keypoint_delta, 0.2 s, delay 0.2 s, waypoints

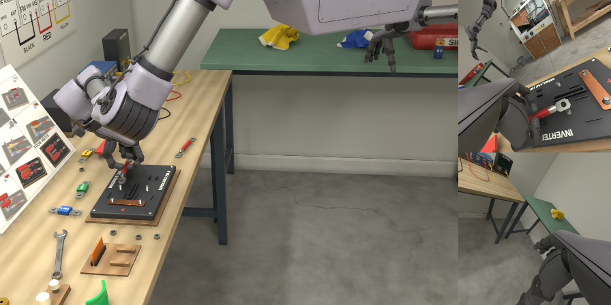R 466 538 1641, 0 100 0, -42 0 91, 96, tips 15 -12 123, 26 105 124, 5 106 125, -16 106 122, -40 102 103. L -280 655 1197, -1 100 1, -98 -1 -18, 0, tips 15 -34 109, 22 -55 110, 5 -44 65, -12 -41 58, -27 -39 53. Base. Camera 704, -1 46 89, 100 3 0

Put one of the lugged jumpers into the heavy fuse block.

R500499500 L500502500505501501496501500t501497498i500504498m500500500r500500500l500500500 B500500500
